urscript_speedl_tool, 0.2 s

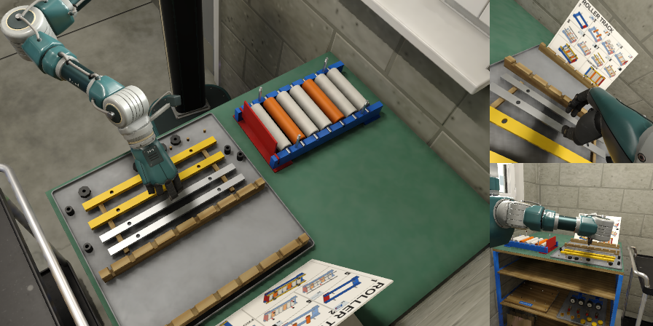R -131 918 482, 3 100 -4, 56 -5 -83, 24, tips 15 27 125, 24 66 125, 7 66 125, -10 40 66, -21 39 60. Base. Camera 1013, 5 86 51, 100 -5 0

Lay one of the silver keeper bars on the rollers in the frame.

speedl(in_tool([-0.010, -0.003, 0.114, 0.00, 0.00, 0.00]), a=5)
rq_move(191)
set_thumb([0.000, 0.000, 0.000])
set_index([0.000, 0.000, 0.000])
set_middle([0.000, 0.000, 0.000])
set_ring([0.000, 0.000, 0.000])
set_little([0.000, 0.000, 0.000])
set_base([0.000, 0.000, 0.00])
